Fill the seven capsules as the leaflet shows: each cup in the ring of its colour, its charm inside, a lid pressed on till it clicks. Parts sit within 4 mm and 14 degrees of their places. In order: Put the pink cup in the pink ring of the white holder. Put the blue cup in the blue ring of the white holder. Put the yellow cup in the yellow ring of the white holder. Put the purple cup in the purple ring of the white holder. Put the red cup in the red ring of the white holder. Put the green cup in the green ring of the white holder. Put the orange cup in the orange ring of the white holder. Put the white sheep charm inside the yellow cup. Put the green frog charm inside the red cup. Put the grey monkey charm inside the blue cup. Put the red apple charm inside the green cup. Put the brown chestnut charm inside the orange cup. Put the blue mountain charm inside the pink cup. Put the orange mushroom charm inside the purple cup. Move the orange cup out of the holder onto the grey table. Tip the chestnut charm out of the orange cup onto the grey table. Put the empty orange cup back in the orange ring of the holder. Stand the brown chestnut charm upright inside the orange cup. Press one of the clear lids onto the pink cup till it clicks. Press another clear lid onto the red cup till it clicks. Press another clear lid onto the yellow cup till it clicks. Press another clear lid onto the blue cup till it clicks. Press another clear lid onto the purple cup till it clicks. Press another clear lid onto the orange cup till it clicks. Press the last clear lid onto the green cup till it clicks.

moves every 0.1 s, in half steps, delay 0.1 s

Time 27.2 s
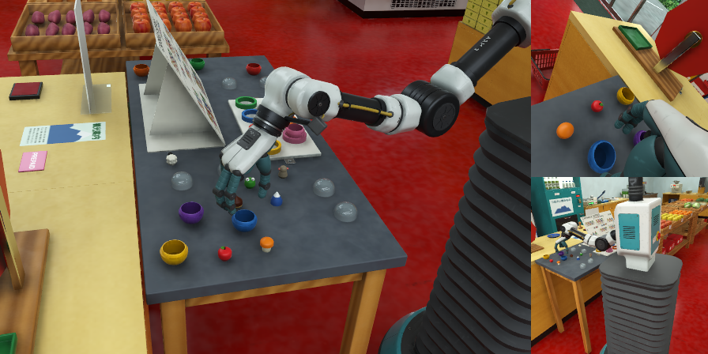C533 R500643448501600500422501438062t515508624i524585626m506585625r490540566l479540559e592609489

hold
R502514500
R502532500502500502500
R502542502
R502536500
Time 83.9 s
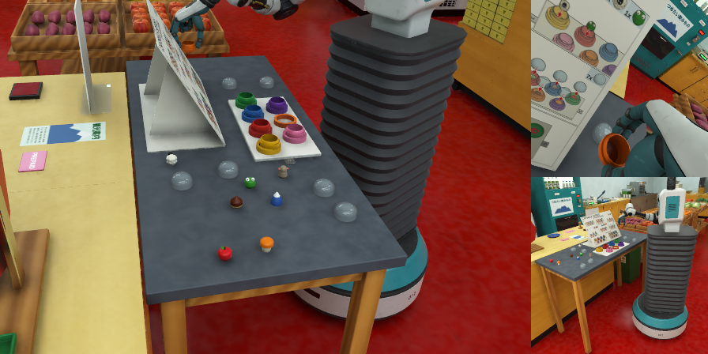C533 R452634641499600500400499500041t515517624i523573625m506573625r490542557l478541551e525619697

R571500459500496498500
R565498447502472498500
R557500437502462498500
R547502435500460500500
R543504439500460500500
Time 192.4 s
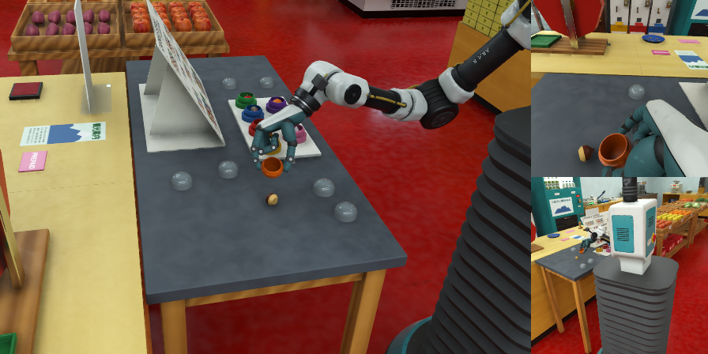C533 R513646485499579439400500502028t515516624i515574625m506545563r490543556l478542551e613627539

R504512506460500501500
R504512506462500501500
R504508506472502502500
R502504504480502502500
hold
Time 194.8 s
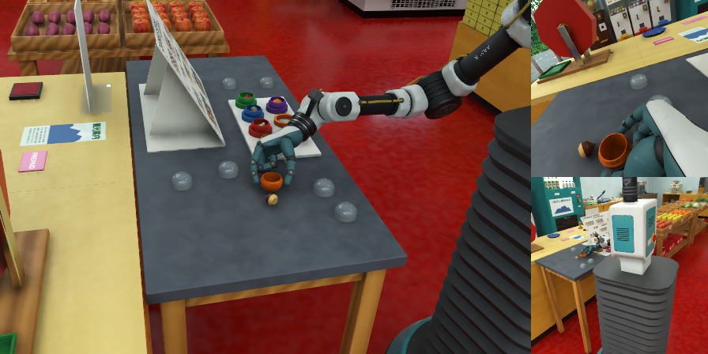C533 R513655486498557418400500503037t514511624i515580625m506545564r490542556l478541551e617626546

R502496498500498500500m500500506r500499504l500499505
Rm500500504l500500502
Rm500500503r500500502l500500502
hold
Rr500500502
Rr500500502l501500501
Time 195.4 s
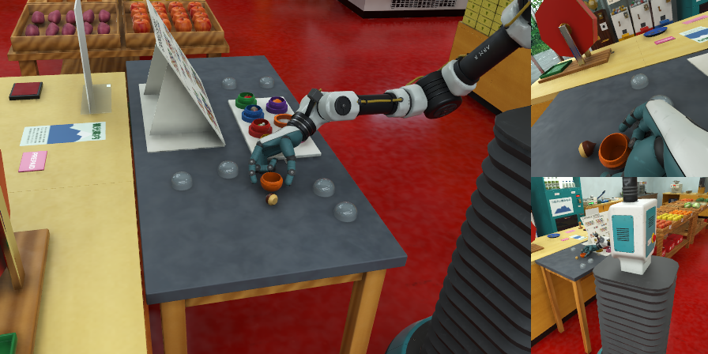C533 R513655486498557418400500502040t515509624i515584625m506543574r490541564l478539559e617626546

R502488498
R502474498
R504458500r500499501
R504446498
R502448498
R502458498
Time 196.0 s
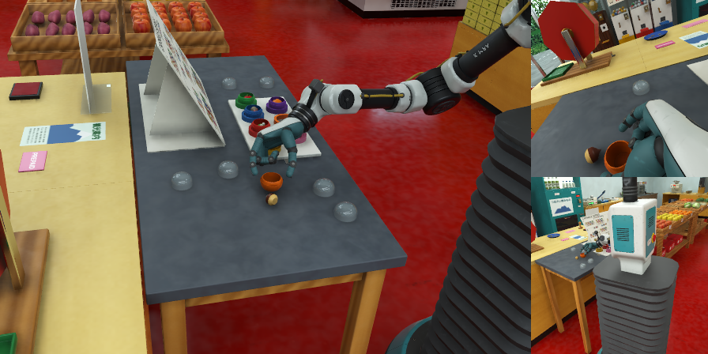C533 R513647486498557418400500502040t515509624i515584625m506543574r490540566l479539559e616624550

R502472498
hold
hold
hold
hold
Rt500498501i501503501m500500505
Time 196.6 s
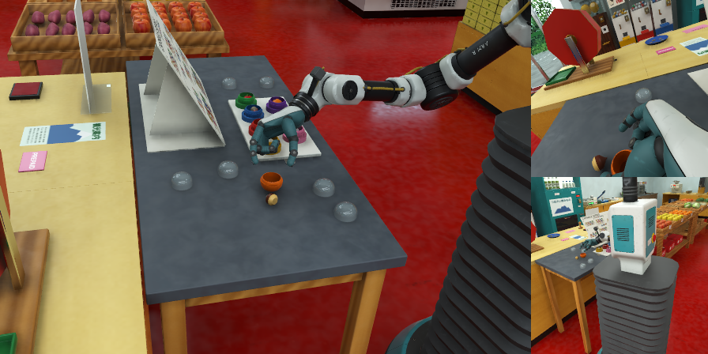C533 R513643486498557418400500502040t515509624i515584625m506543574r490540566l479539559e616623551

Rt500492501i504510501m499505523
Rt501485500i505514500m498528543
Rt501483498i506517498m499552542
Rt500487498i506512498m500555525
Rm502533507
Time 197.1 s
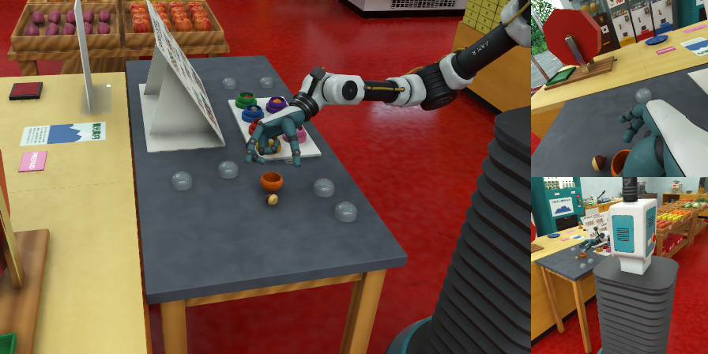C533 R513643486498557418400500502092t515490624i522605625m505590625r490540566l479539559e616623551

Rm502516501
Rm501506500
R502496498502500500500t500505501i500495501m500493499
R502496498510500502500t500516501i500488501m500489499
R502494496518498502500i500486501m500488500
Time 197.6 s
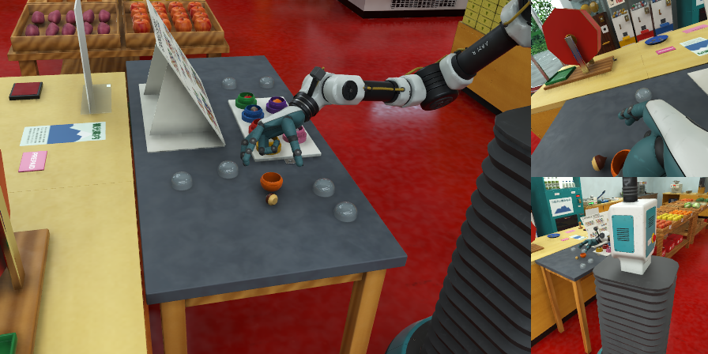C533 R513643486498559419400500502089t515494624i524600625m506598625r490540566l479539559e615623550

R502492494528496502500t500512500i500488500m500488500
R500492494536494503500i500496500m500495500
R500492492540494503500t500504500i500496500m500495500
R500494492540494501500t500505500i500499500m500499500
R502494492540494501500t501512500i499495500m500495500r500501498l500500499
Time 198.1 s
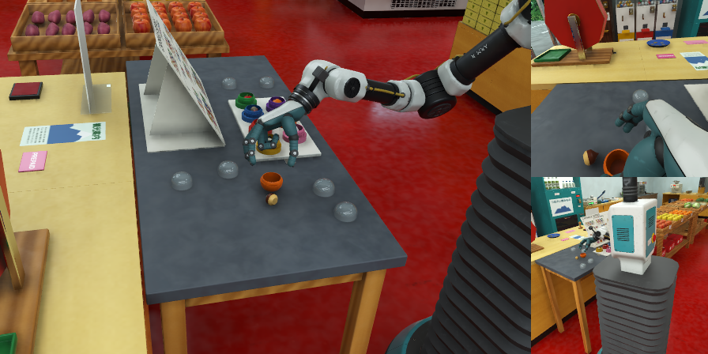C533 R513643485500580440400498497065t515508624i524588626m506587625r490540566l479539559e612626541

R502492492540492503500t500504500i500499500m500498500r500501500l500500501
R502492492540492503500t500497500i500498500r500500501
R502494492540494503500r500500501
R502496490540494503500t500496500
R502496490540494503500
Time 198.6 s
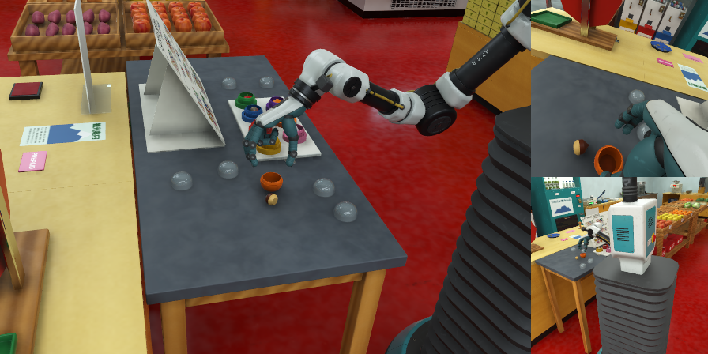C533 R513643485501596471400498491061t515509624i524585626m506585625r490540566l479539560e607629524

R500496492538494503500
R502496494536494503500
R502496494530496502500
R502496494520496502500
R502498496510498500500
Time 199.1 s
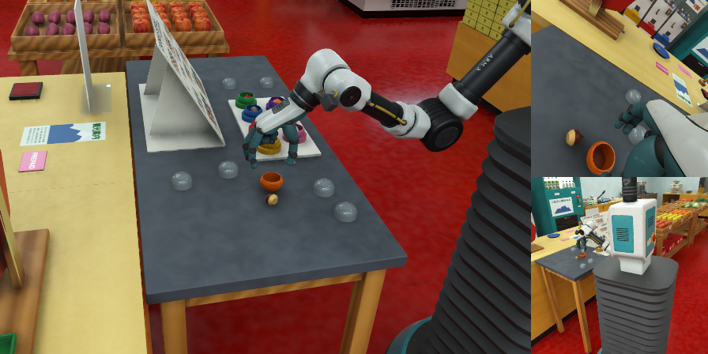C533 R513643484500600499401500486062t515509624i524585626m506585625r490540566l479539560e606629509

hold
hold
R504514500
R506530500
R506540500
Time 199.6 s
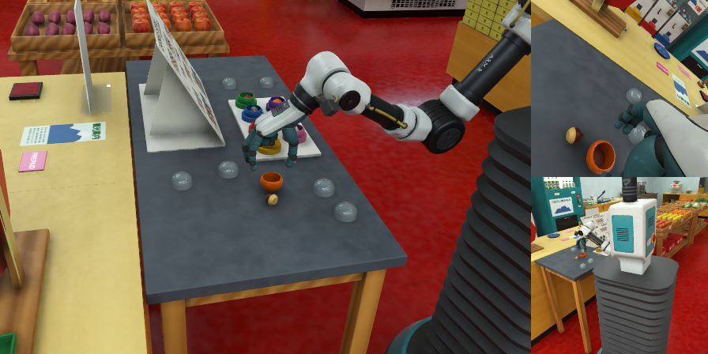C533 R513646484500600500401500486062t515509624i524585626m506585625r490540566l479539560e607630508

R506536500
R504530500
R502522498t500505500i500495500m500495500
R502512498
Rt500505500i500495500m500495500
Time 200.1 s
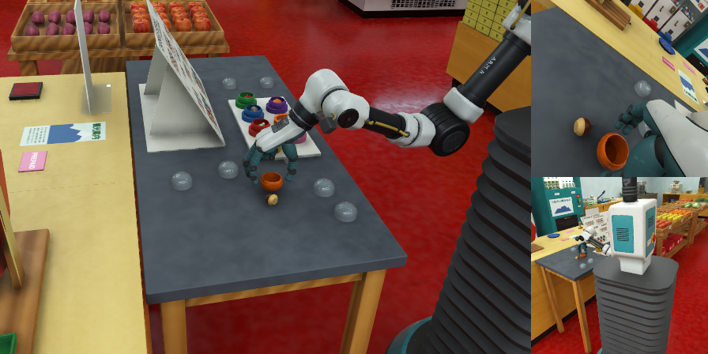C533 R513654484500600500401500486055t515512624i524582626m506581625r490540566l479539560e610631509

Rt500504500i500495500m500495500
Rt500504500i500495500m500495500
R502498500t500504500i500495500m500495500
Rt500499500i500495500m500499500
Ri500494500m500501500
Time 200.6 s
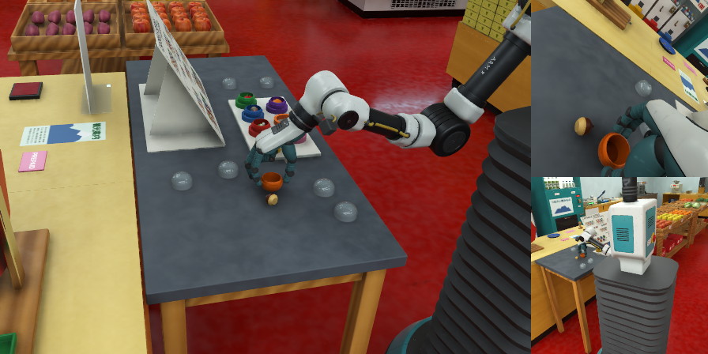C533 R513654485500600500401500486046t515515624i524575626m506576625r490540566l479539560e610631509

Rt500504500i500499500m500498500l500500499
R502492500500498500500t501512499i500498499m500495499r500500498l500500498
R504472500500494500500t501518497i499496498m500493498r500500497l501500497
R504450504500488502500t501515497i499494498r500500497
R504434528502480502500t501515498i499492499m500492498r500500497l501500497
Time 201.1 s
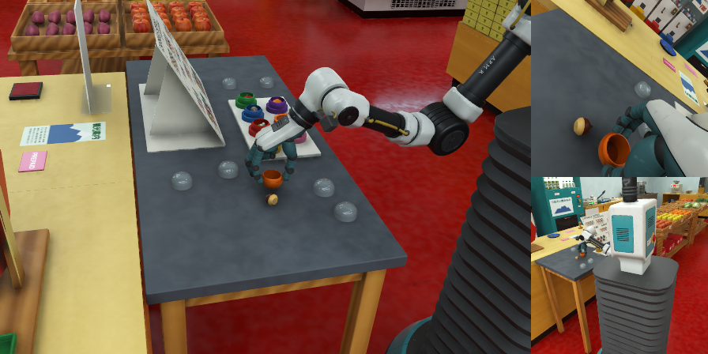C533 R514649485500600500402500482042t516518624i524575625m506575625r490540563l479539557e609630510

R503432560502476500500t500513498r500500497
R503444588500474500500r500500497l500500498
R505462600500472498500t500514498r500500497l500500498
R505476600500472498500
R505482592500474500500r500501497l500501498
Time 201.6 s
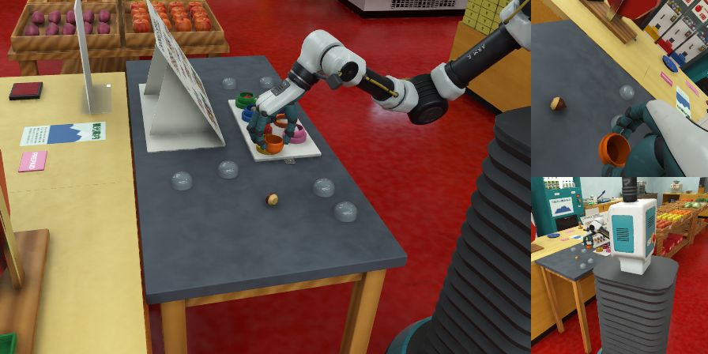C533 R514638506500600501409500459041t515518624i524573625m506574625r490540559l479540554e604621542

R505490572498480500500
R505492550498486500500
R504496526r499501499l500501499
hold
hold
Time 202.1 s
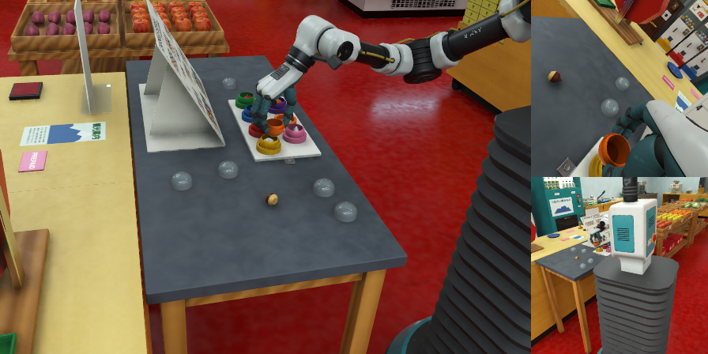C533 R514637517500600500413500450041t515518624i524573625m506574625r490542557l478541552e606610560

Rr500501499l500501499
hold
B500498495
B499492481
B498484463
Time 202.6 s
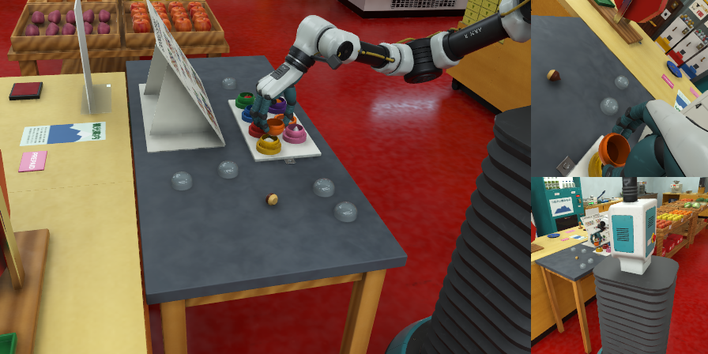C533 R515637521500600501412500452041t515518624i524573625m506574625r490542556l478542551e608610563

B496478449
B496476445
B497479450
B498485464
B499493483
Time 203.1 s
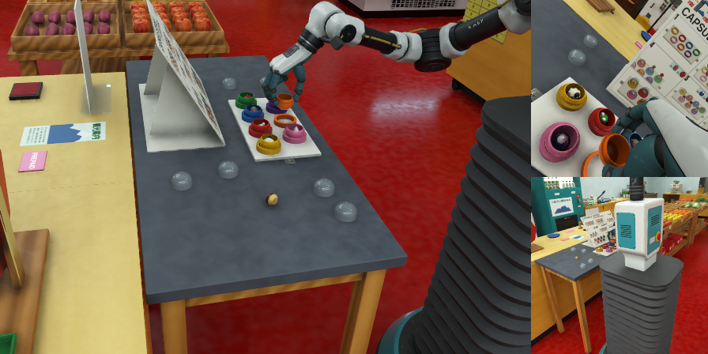C533 R523638560500600500405500468041t515518624i524573625m506574625r490542556l478542551e621610583

hold
hold
hold
hold
hold
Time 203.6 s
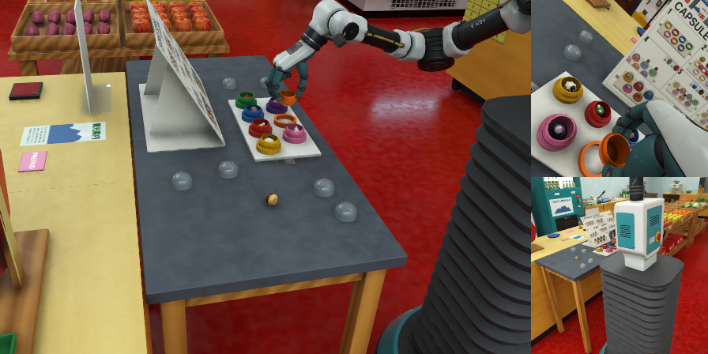C533 R523637560500600500405500469041t515518624i524573625m506574625r490542556l478542551e622610584

hold
hold
hold
hold
hold
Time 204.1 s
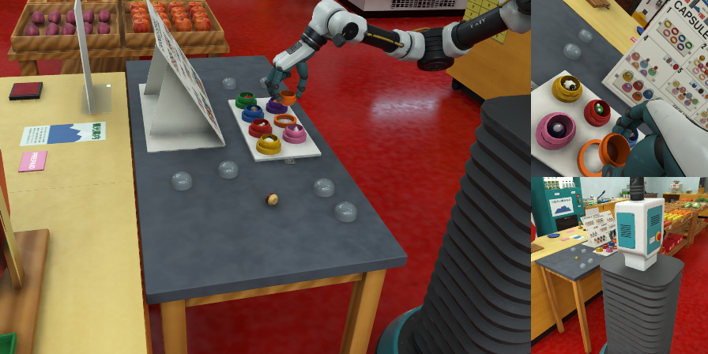C533 R523637560500600500405500469041t515518624i524573625m506574625r490542556l478542551e622610584

R502520500
R502542500
R502554498
R500548498
R502538498
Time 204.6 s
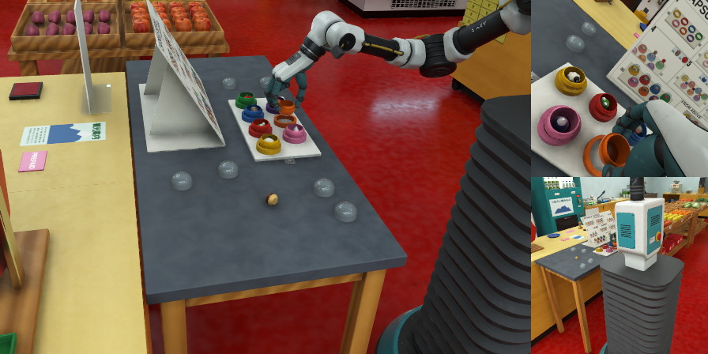C533 R523647560500600500405500468041t515518624i524573625m506574625r490542556l478542551e624614580

R502526498
R502514498
R502504498t501511498i499495499m500495499
R502500498t500504500i500498500m500498500
Rt500499500i500501500m500501500
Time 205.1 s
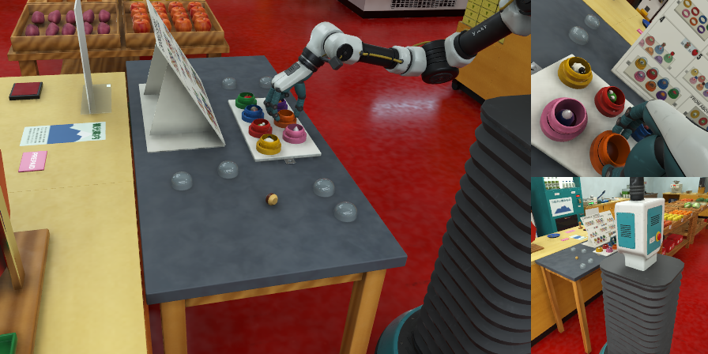C533 R523651560500600500405500469043t515517624i524574625m506575625r490542556l478542551e624616578

Rt500497500i500503500m500503500
Rt500495500i500505500m500505500
Rt500494500i500508500m500507500r500500503l501498502
Rt500496500i500506500m500505500r500499504l500499503
Rt500499500i500503500r500500505l500499504
R502488498r500500504l500499503
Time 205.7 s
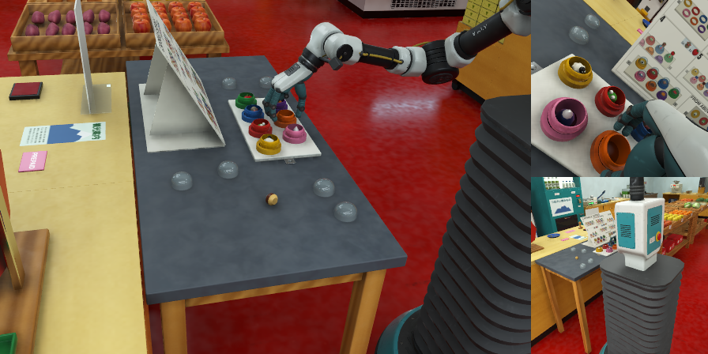C533 R523652560500600500405500469057t515511624i524582625m506582625r490542559l478541553e624616578

R502474498r500500504l501497504
R502456498l501498503
R500444498r500500502
R500444498r500500502l500500501
R502456500r500499501l500500501
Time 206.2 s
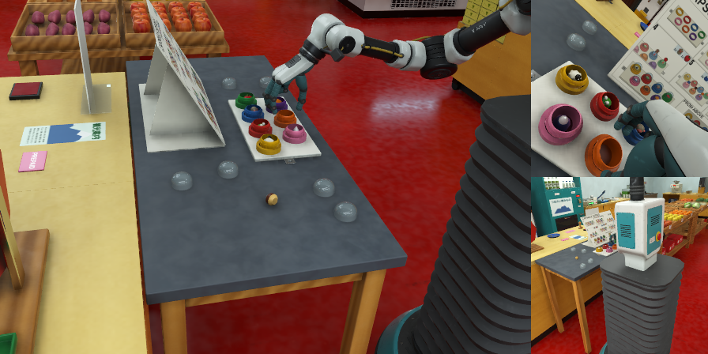C533 R523643560500600500405500469056t515511624i524582625m506583625r490542564l479538558e623612582

R502472498r500499501
R502486498r500499501l500501501
hold
R502496498
hold
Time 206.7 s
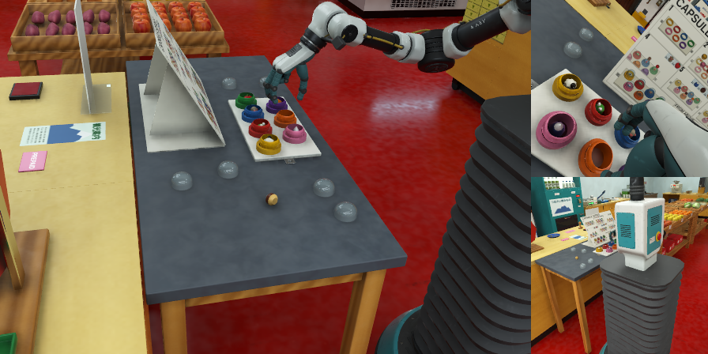C533 R523639560500600500405500469056t515511624i524582625m506583625r490540566l478539559e622610583

hold
Rt500498501i499504501m500495499
Rt500491501i497511501m499482489
Rt500483500i494518500m499464468
Rt500481498i494518498m500468460
Rt500486497i494511497m501483464
hold
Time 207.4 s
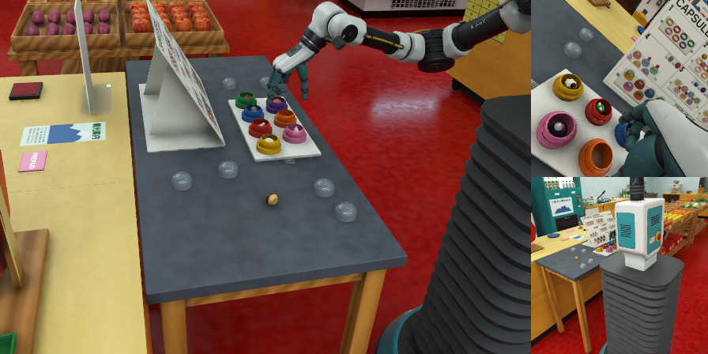C533 R523639560500600500405500469067t515492624i517603625m505545588r490540566l478539560e622610583

Rm501499492
Rm500500497
hold
R502496498498500500500t500511502i500494502
R500496496492500498500t500518502i500488502
R498498494486500494500t500516501i500488501
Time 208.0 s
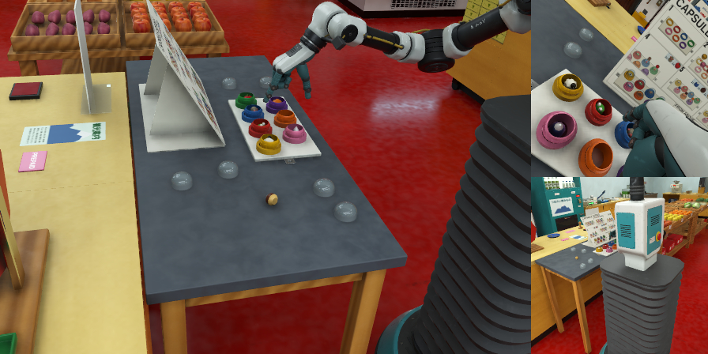C533 R523639560500600499405500469065t515494624i515602625m506544574r490540566l478539559e622610584

R498498490476498492500t500512500i500489500
R498498486470498490500t500512500i500490500
R496498486466500490500t500509500i500488500
R496498484464500489500t500506500i500489500
R496500486464500489500t500503500i500491500
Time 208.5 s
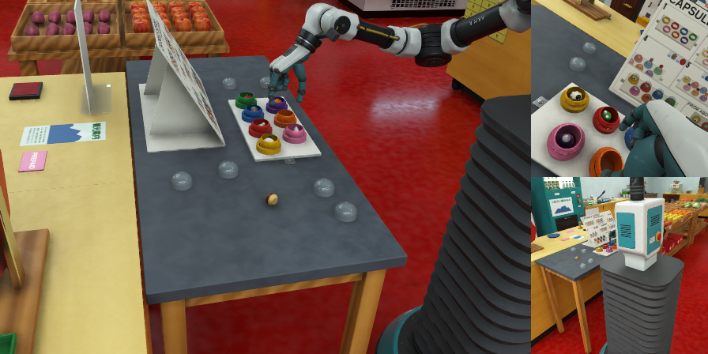C533 R523639557509597476405500468034t515514624i515582626m506544574r490540566l478539560e620606585

R496500486466500490500t500502500
R496500484466500488500t500502500
R498500484466498488500i500496500
R498500484466500488500t501508499i501491498m500500498r500500498l501500499
R498500484466500490500t500502500i500500499m500500501r500500501l501500500
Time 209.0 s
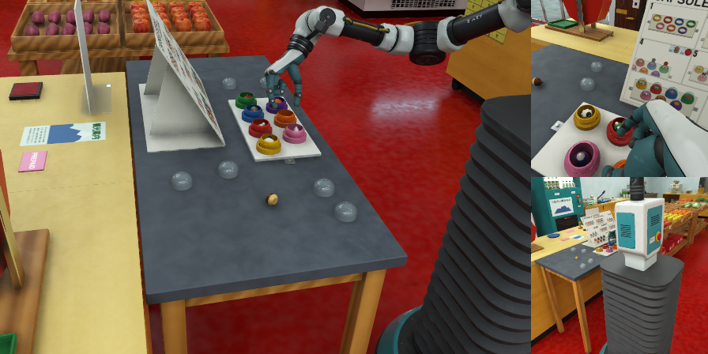C533 R522640552519583448406500467027t515517624i515574626m506544574r490540566l478539559e615606583

R498502484468500490500i500503500m500500501r500500501
R498500484470500492500r500500501
R500500488476500492500
R500498492484500494500t500499500
R502496494492498498500
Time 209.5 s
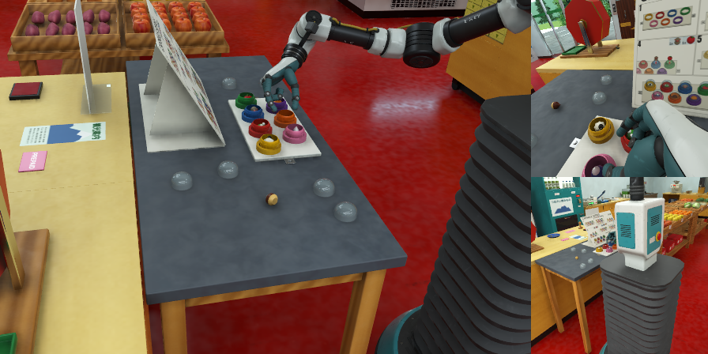C533 R521640548525566429406500467025t515519624i515575625m506543574r490540566l479539559e611606579

hold
hold
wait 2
B500500501
B500502509
B501505523
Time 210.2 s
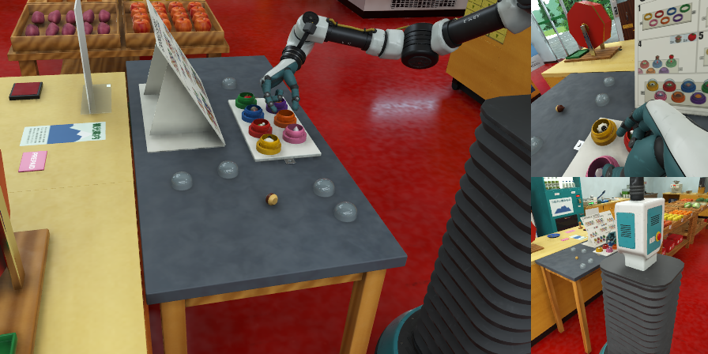C533 R521640547526564428406500466026t515518624i515575625m506543574r490540566l479539559e610606578

R502496496 B501509539
B501513553
B502516564
B502516569
B502516571
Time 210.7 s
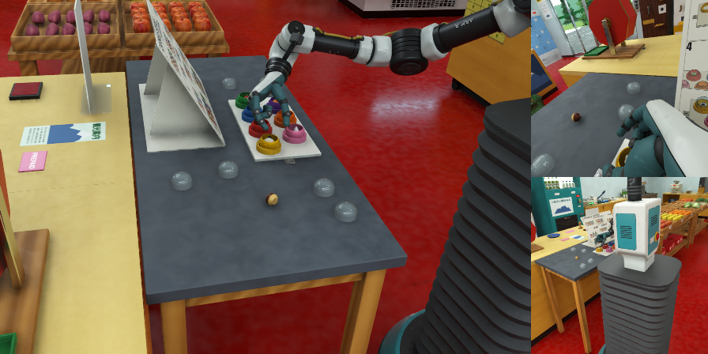C533 R513640513538564434414500450026t515518624i515575625m506543574r490540566l479539559e594606558

B501516566
B501514559
B501511547
B501507531
B501503515
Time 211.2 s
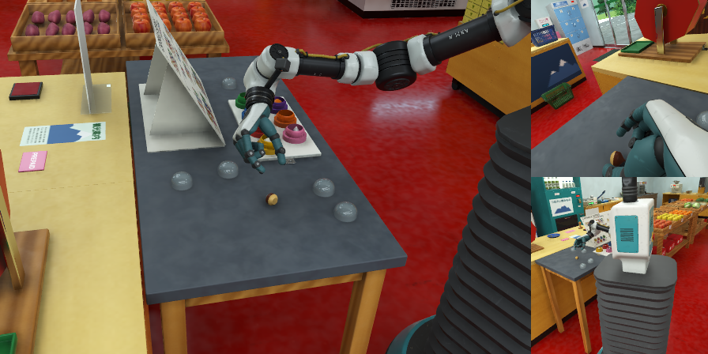C533 R512640473552564443426500433026t515518624i515575625m506543574r490540566l479539559e582606535

hold
hold
hold
hold
hold
